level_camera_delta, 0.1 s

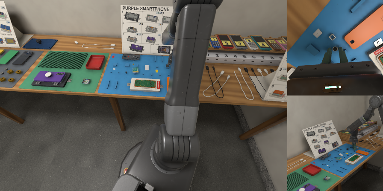R 191 576 607, 0 100 0, -65 0 -76, 22. Base. Camera 598, 0 81 58, 100 0 0

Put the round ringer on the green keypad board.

R500504500 B500500500
